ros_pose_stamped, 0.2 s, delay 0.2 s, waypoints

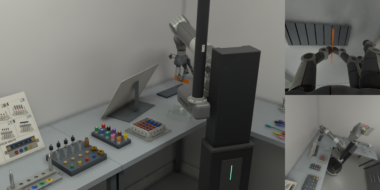R 765 -104 97, 7 -9 -99, 51 -85 12, 0, tips 0 -12 174, 30 101 174, 0 8 177, -30 101 174. Camera -1583 871 976, 89 -26 -37, -28 -96 1
pose: {position: {x: 0.7647, y: -0.1040, z: 0.0971}, orientation: {x: 0.962, y: 0.268, z: 0.021, w: 0.055}}
gripper: {position: 0.0000}
thumb: {thumb_x: 0.0000, thumb_y: -0.0120, thumb_z: 0.1745}
index: {index_x: 0.0303, index_y: 0.1009, index_z: 0.1740}
middle: {middle_x: 0.0000, middle_y: 0.0075, middle_z: 0.1769}
ring: {ring_x: -0.0303, ring_y: 0.1006, ring_z: 0.1739}

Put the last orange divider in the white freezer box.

pose: {position: {x: 0.6322, y: -0.0343, z: 0.0984}, orientation: {x: 0.961, y: 0.268, z: 0.015, w: 0.059}}
gripper: {position: 0.0001}
thumb: {thumb_x: 0.0000, thumb_y: 0.0023, thumb_z: 0.1674}
index: {index_x: 0.0303, index_y: 0.0975, index_z: 0.1756}
middle: {middle_x: 0.0000, middle_y: -0.0152, middle_z: 0.1646}
ring: {ring_x: -0.0303, ring_y: 0.0942, ring_z: 0.1758}
